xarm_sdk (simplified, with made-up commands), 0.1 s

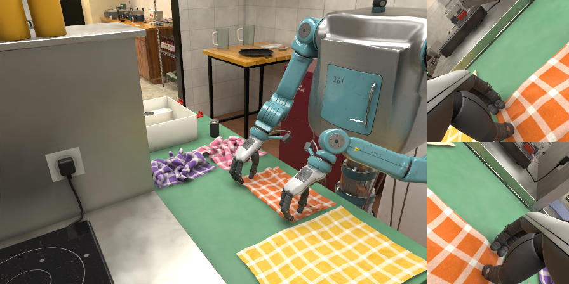R 451 -106 17, -1 -1 -100, 100 -2 -1, 26, tips 15 27 124, 21 67 125, 4 67 125. L 446 116 20, 1 1 -100, -100 0 -1, 26, tips 15 -26 125, 21 -67 125, 4 -68 125. Base. Camera 1006 643 601, -45 -78 -44, -86 51 -3
right.set_servo_cartesian([451.0, -105.8, 17.4, -179.5, 0.7, 89.1])
right.set_gripper_position(227)
right.move_thumb(15.2, 26.6, 123.9)
right.move_index(21.4, 67.0, 125.1)
right.move_middle(4.2, 67.4, 125.0)
left.set_servo_cartesian([446.0, 116.2, 20.0, -179.4, 0.7, -90.1])
left.set_gripper_position(232)
left.move_thumb(15.3, -26.3, 124.5)
left.move_index(20.9, -67.2, 125.2)
left.move_middle(3.9, -67.8, 125.4)
base.move(0.0, 0.0, 0.0)

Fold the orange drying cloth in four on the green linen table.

right.set_servo_cartesian([451.1, -105.8, 13.4, -179.5, 0.7, 89.1])
right.set_gripper_position(229)
right.move_thumb(15.4, 26.4, 123.9)
right.move_index(21.3, 66.8, 125.3)
right.move_middle(4.2, 67.8, 125.1)
left.set_servo_cartesian([446.0, 116.2, 16.9, -179.5, 0.7, -90.1])
left.set_gripper_position(234)
left.move_thumb(15.4, -26.0, 124.6)
left.move_index(20.9, -66.9, 125.7)
left.move_middle(4.0, -67.4, 125.9)
base.move(-0.2, -0.2, 0.0)
